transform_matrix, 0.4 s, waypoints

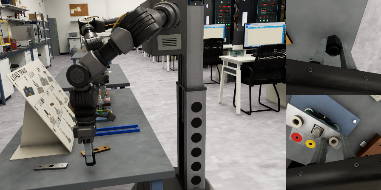R 402 -34 872, 2 0 -100, 72 -69 2, 30. L 432 591 816, 0 1 -100, 7 100 1, 30. Base. Camera 351 1436 1242, -13 -96 -25, -99 14 -5
right matrix: 0.691 0.723 0.020 0.402 0.723 -0.691 -0.001 -0.034 0.013 0.015 -1.000 0.872; gripper: 0.030
left matrix: -0.997 0.073 0.001 0.432 0.073 0.997 0.008 0.591 0.000 0.008 -1.000 0.816; gripper: 0.030
base: 0.000 0.000 0.000

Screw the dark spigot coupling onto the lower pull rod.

right matrix: 0.710 0.704 0.020 0.399 0.705 -0.710 -0.002 -0.041 0.013 0.015 -1.000 0.890
left matrix: -0.974 0.227 0.007 0.424 0.227 0.974 0.007 0.444 -0.005 0.008 -1.000 0.857; gripper: 0.000
